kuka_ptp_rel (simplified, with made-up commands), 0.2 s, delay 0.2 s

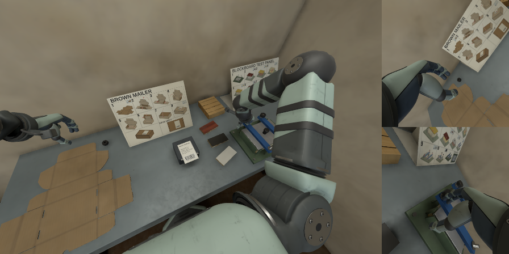R joints 131 35 0 106 46 12 39, 431 -487 110, 0 1 -100, 25 -97 -1, 61, tips 12 1 104, 19 74 105, 3 75 105, -8 33 55. L joints 161 46 36 118 50 -10 -34, 484 244 349, 1 0 -100, -99 17 -1, 36, tips 12 -15 104, 20 -63 105, 6 -63 105, -8 -34 55. Torso joints 820. Base. Head -23 53. Camera 122 -27 695, 56 -24 -80, -39 -92 0

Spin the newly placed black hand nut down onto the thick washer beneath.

R: PTP_REL {A1 0.09, A2 0.81, A3 -0.91, A4 -1.67, A5 -1.01, A6 -0.51, A7 -1.87}
R: GRIP(65.2)
R: SET_middle({middle_x 1.1, middle_y 1.6, middle_z 0.5})
L: PTP_REL {A1 0.46, A2 0.32, A3 -0.04, A4 0.45, A5 0.22, A6 0.03, A7 0.06}
L: GRIP(35.3)
SET_base({forward 0.1, left 0.3, turn_left 0.06})
